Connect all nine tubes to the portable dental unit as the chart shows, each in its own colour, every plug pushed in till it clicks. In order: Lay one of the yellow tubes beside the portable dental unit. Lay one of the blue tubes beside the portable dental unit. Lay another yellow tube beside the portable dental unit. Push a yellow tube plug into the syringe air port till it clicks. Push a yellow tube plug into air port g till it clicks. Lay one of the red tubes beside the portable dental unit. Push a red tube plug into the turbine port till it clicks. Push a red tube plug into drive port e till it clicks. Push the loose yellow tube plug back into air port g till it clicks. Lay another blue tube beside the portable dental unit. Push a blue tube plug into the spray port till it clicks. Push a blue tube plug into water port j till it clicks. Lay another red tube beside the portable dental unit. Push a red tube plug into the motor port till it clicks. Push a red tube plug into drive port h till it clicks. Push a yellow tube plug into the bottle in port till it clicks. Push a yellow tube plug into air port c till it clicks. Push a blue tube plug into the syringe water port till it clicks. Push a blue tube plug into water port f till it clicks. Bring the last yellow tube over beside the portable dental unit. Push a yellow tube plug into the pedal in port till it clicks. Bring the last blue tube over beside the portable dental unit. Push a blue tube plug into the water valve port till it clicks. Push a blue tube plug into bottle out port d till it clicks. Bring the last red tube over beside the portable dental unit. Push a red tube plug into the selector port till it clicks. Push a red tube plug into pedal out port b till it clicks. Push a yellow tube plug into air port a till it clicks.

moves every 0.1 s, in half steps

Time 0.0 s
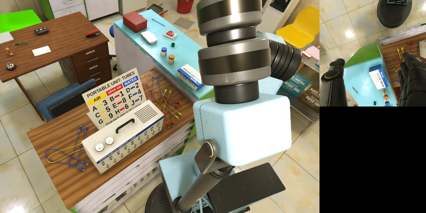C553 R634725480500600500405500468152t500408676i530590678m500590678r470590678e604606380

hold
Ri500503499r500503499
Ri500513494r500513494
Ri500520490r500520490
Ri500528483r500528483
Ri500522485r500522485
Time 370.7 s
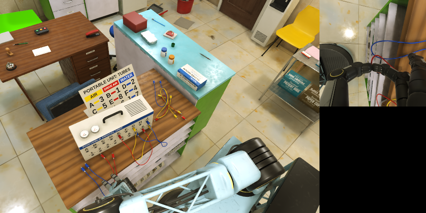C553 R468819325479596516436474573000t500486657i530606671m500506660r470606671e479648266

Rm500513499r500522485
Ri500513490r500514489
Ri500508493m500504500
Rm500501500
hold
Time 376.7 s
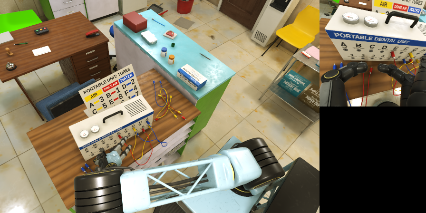C553 R452783373474561574589485544023t500476658i530624657m500522660r470624657e476633280

R534556511503516500500e490562493
R516576504e489578492
R506578500e489578503
R503578503e490576507
R501576501e493572507
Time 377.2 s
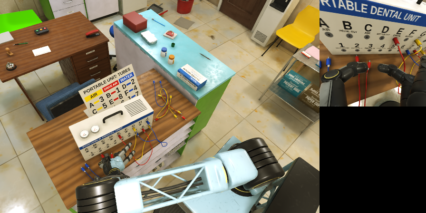C553 R455803375478560577591484539023t500476658i530624657m500522660r470624657e474652280

R501564499e494560506
R501548499e499546504
R500528500
R501512501
hold
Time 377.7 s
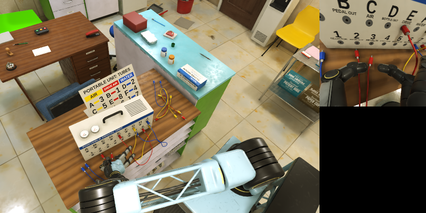C553 R455812375478560576591484539023t500476658i530624657m500522660r470624657e473663281

hold
R495514511504506501500
R489530526509512503500
R486540531510514501500
R488540527509512503500
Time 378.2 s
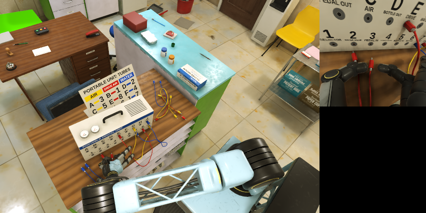C553 R453819380484556581594483530023t500476658i530624657m500522660r470624657e473670285

R493538516506506503500
R499532507504502501500
R500518500
R503516500t500504501m500497500
Rt500506501m500495500
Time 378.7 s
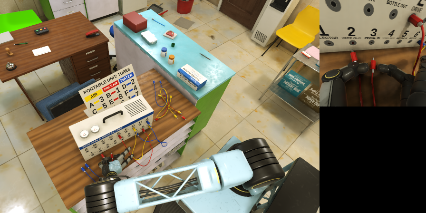C553 R451822381484554583595485528019t500479657i530624657m500521660r470626656e473677287

hold
Rm500495500
Rt500503501m500495500
Rt500503500m500495500
Rt500504500m500495500
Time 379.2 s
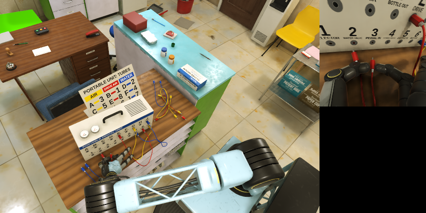C553 R451822381484554583595485528009t500481658i530624657m500514660r470626656e473676287

Rm500501500
Rt500505500
Rt500503499i500499501m500495498r500498502
Rt500508495i500495505m500485492r500493506
Rt500513492i500493506m500477486
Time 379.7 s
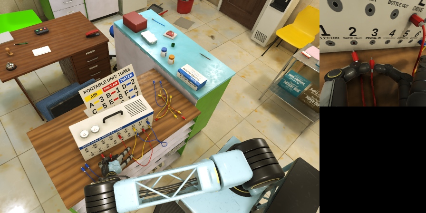C553 R451822381484554583595485528007t500482658i530622659m500512660r470625657e473676287

Rt500515491i500492506m500476485r500493506
Ri500491507r500493506
Rt500516491i500494505r500493506
Ri500496503r500492506
Rr500492506
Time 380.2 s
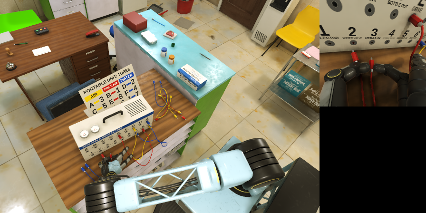C553 R451822381485554583595484528007t500481658i530611668m500512660r470621660e472676288

R509504503
R510482498i500497502m500476484r500492506e502486480
R508450497t500517490r500492506
R505418491r500492505
R505402491r500492505e501406476
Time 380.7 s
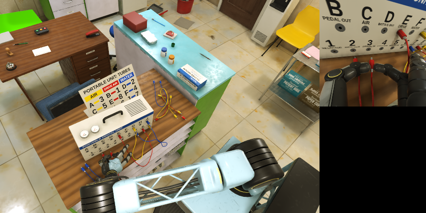C553 R453809380485554583595483528006t500482658i530608670m500512661r470610667e472667284

R505398491t500515491m500477485r500492505e505402477
R508398491t500517490m500475483r500492505e508402483
R510398493r500492505e512404484
R526416508500498500500r500491504e515426478
R549444530499490499500r500492504e512464476
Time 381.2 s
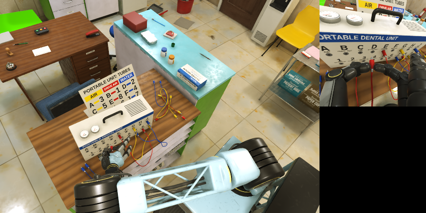C553 R458784380483554582594484531006t500482659i530608670m500512661r470598675e475642278

R569470547499486499500t500516490i500499500m500476484e501490501
R575488552497486500500t500512493i500498501m500480488r500496502e489498537
R575498552497486500500t500509495i500497502m500486492r500496502
R579502556499484499500t500508495i500495503m500487493r500498501
R583506558497482500500t500509495i500497502m500486492e479526591
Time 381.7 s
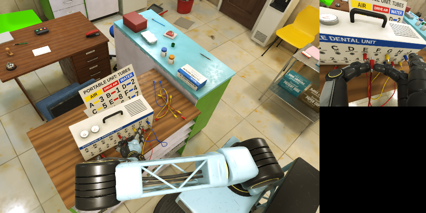C553 R478782394471556578588483544006t500483659i530603673m500512661r470592677e473641290

R570532551497484500500t500511493i500500499m500484490r500502499
R552560541499488501500t500512492i500501499m500482488
R525584526t500514491i500499500m500479486
R506598514500498500500t500512492i500495502m500482488
R496600510t500511493m500484490r500499500e501600504
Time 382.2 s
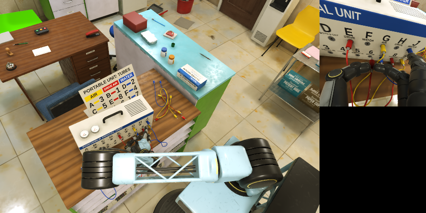C553 R487802403466556575585484551006t500483659i530600674m500512661r470594676e469662306

R495594511t500512492i500495502m500482488e506594503
R489566517t500514491i500495502m500479486r500501500e506564514
R485536524t500516490m500477484r500501500
R486516520t500517489m500475482
R493506510
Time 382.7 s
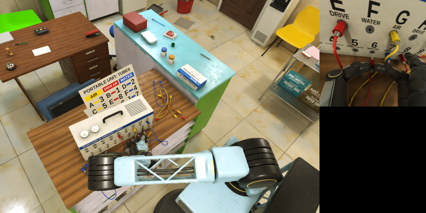C553 R484815407466556575585484550006t500483659i530595676m500512661r470596676e470677309

R497500503m500474483
hold
hold
hold
R497498506497502497500
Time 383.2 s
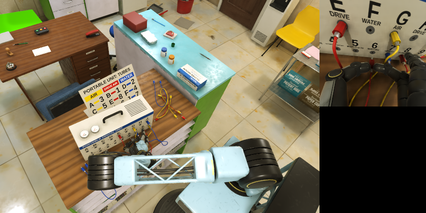C553 R483815407466557575585484550005t500483659i530594676m500511661r470596676e470677310

R493494510493504496500
R490494510493506496500
R493494507493506496500t500516490m500476484
R497496503m500477485r500499500
R499498501497502500500m500476484
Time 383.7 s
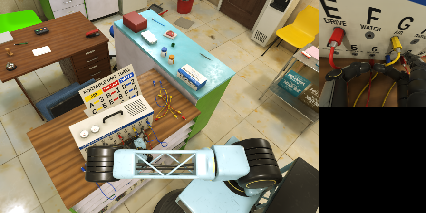C553 R482813409471562573587484548005t500483659i530594676m500511661r470594677e469670314

Rt500513492i500498501m500481488r500499500
R499498501t500510494i500497501m500486492r500498501
Ri500498501r500499501
Ri500501500r500501500
hold
hold
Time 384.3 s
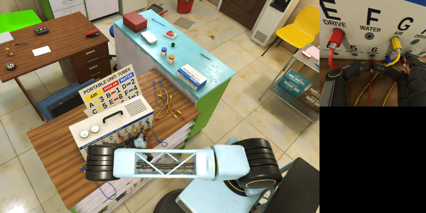C553 R482813409471562573587485547006t500482659i530594677m500511661r470593677e469669314

R500500503499500499500
R499498504
R499498504
hold
hold
R500500503500502500500
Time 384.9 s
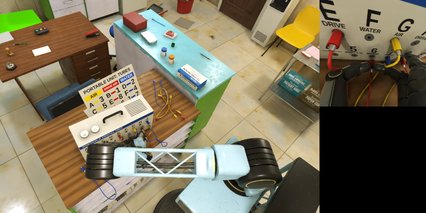C553 R481813410472563573587484547006t500482659i530594677m500511661r470594677e469669315

R497500506
R496500507
R496498507
R496498507m500485491r500501499
R495500509500502500500t500512493m500483489
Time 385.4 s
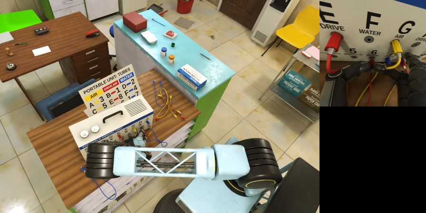C553 R481813411472563573587484547006t500482659i530594677m500512661r470594677e469668316

R493500510t500513492m500480487
R495500511500498500500t500515491m500478486e500502503
R495500511t500516490m500476484e500502503
Rt500518489m500474482
Ri500499500
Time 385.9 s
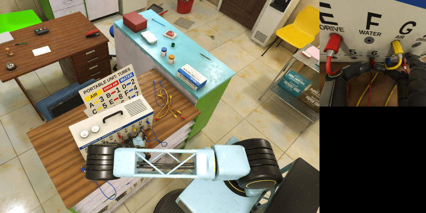C553 R480813411473563573588484545006t500483659i530595676m500512661r470594676e469669315

hold
R496498510
R499498507
R500500503
Rt500513492i500505497m500481487r500508496
R500500503t500505496i500518490m500494495r500520489
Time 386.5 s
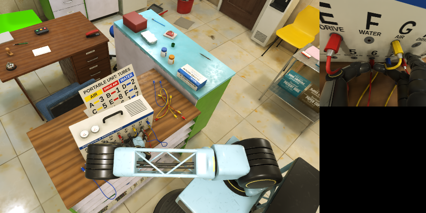C553 R480813411473562573588484546005t500483659i530596675m500512661r470596675e469669315

Rt500499498i500520489m500504498r500524486
Rt500498499i500517489m500506499r500523485
Rt500497499i500514490r500520484
Ri500510492r500518485
Rm500501500r500515486
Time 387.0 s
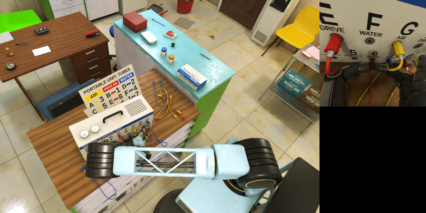C553 R480813412472563573587485547013t500481658i530623659m500517660r470621661e469669316

R504498499t500499500r500513487
R508498491501498499500t500500501i500503497r500511488
R515498484503494500500
R518502481504492501500t500501500
R514508483504492501500r500506493
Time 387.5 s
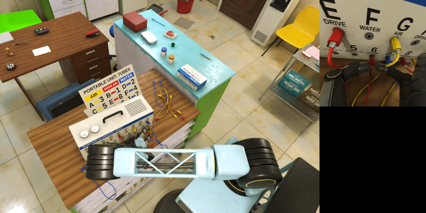C553 R482813409468561572585485550014t500480658i530622660m500517660r470628654e469671315

R510514490i500504496r500506494
R507518498r500505494e503524491
R504514501r500504495
Ri500503497r500503495
Rr500503496
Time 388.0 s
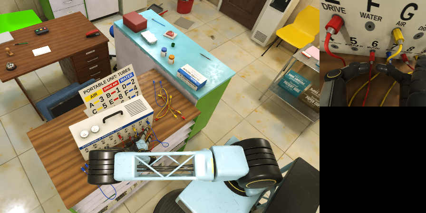C553 R483817408467560572584485552013t500481658i530621660m500517660r470627654e470676313

Rt500502500m500498500r500501499
Rt500501500m500499500r500498501
Rt500504498i500502498m500493497r500497503
Rt500501500i500504496m500499500r500499500
Ri500504496m500498499
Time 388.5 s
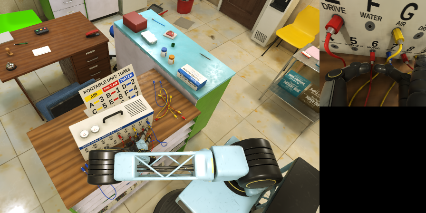C553 R483817408467560572584484552007t500483657i530620661m500513659r470622660e470676313

Rt500506497i500502498m500492496r500499500
Rt500501500i500505496m500500501r500504496
Rt500502499i500505496m500498500r500505495
Rt500500501m500504503r500507494
R497500506t500500501i500503497
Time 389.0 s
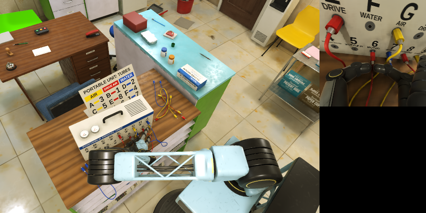C553 R483817408467560572584484552004t500485657i530624658m500512659r470620661e470676313

R493500510m500500501
R495498511t500504501m500496501
R493496510m500495500
R492498514t500504501m500501500
R490500516t500501499m500495497
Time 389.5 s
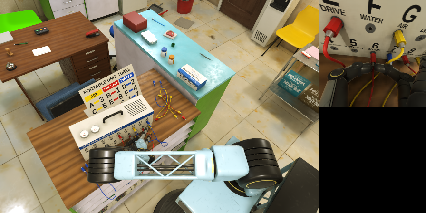C553 R482817409467561572584484552002t500487657i530624657m500513660r470624658e470675315

R490500519t500506496i500495504m500486492r500498502
R489498520t500511494i500493506m500477487r500494505
R489498520t500513493i500492506m500475485r500491508
Ri500492506r500491507
Ri500492506r500492506
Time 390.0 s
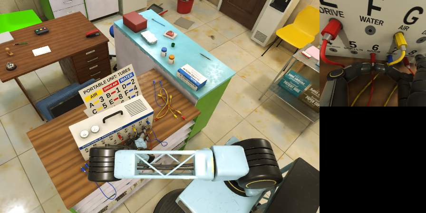C553 R482817410467560572584484552001t500487656i530615665m500511660r470613667e470675316

Ri500492505r500494504
Ri500492505
Ri500492505r500500499
Ri500492505r500502499
Ri500492505
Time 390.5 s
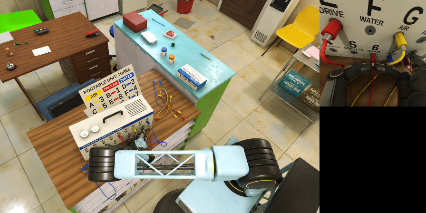C553 R482817410467560572584484552001t500487656i530603673m500511660r470604673e470675316

Ri500492504
R490498516
R489496517
Ri500497501
R488496519
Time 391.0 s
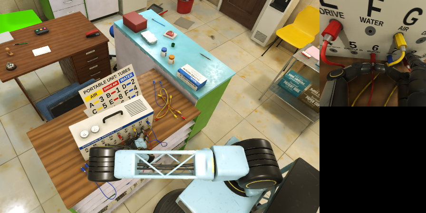C553 R482816410467561572584484552001t500487656i530597675m500512660r470607671e470675316

hold
hold
hold
R495500511
R500500503t500508495i500504498m500482489r500505496e500502494
R504498493t500498500i500512494m500497496e500500489
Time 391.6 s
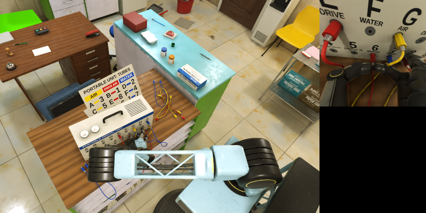C553 R482816410467560573584484551001t500486657i530598675m500511660r470607671e470675315

R510494481t500490502i500525485m500509499r500513490e500498483
R513482460t500488503i500520487m500513500r500514489e498484468
R512468445t500489501i500515489m500513502r500513490e498470456
R500450439t500495500i500508493m500506501r500510492e498446448
R490436441r500510492
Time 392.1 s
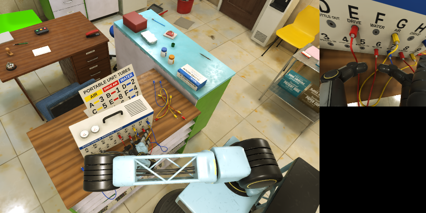C553 R483808398466560572584485552025t500475658i530624658m500523660r470616665e469668306

R479422447r500510491
R474414452i500503497r500511490e509406442
R459418453r500515486e514406433
R441434452r500505496e519420435
R421470458501504499500r500499501e517454439
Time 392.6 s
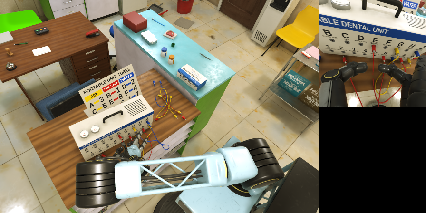C553 R472788384467561572584485552025t500475658i530622659m500523660r470629653e472644291

R407504458r500495504e514492442
R400520457r500498502e513512438
R404526458500502500500r500502498
R419536466500504500500
R436550480r500502498
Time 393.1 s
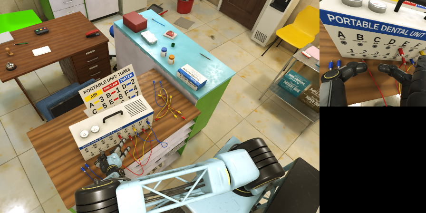C553 R447796374469561573586484549025t500475658i530622659m500523660r470624658e475647277

R460564495e497568494
R482572507e494574506
R493564510
R497548509
R499528504
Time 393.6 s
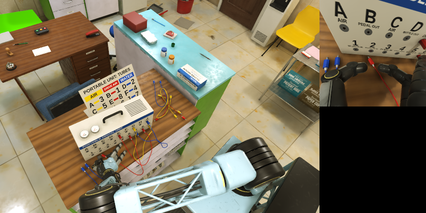C553 R443812375469561573586484549025t500475658i530622659m500523660r470623659e474664278

R500512503
hold
R501500501
hold
hold
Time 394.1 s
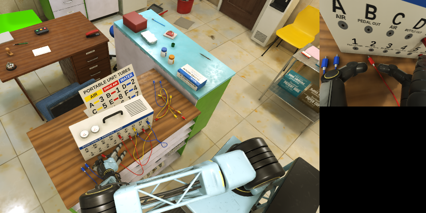C553 R442812375469561573586484549025t500475658i530622659m500523660r470623659e474665278

hold
hold
R497514514504502501500t500498500m500502500
R493528527510504504500t500496500m500504500
R492536531510506504500
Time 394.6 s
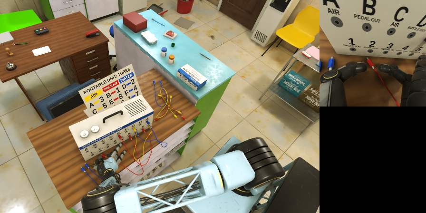C553 R441816379470557576587483547029t500473658i530622659m500525660r470623659e474671279

R492536528510504504500m500502500
R496534518506502503500t500499500e504548507
R500528506e504534501
R500516500501500501500
Rt500502501i500502498m500498500r500502498
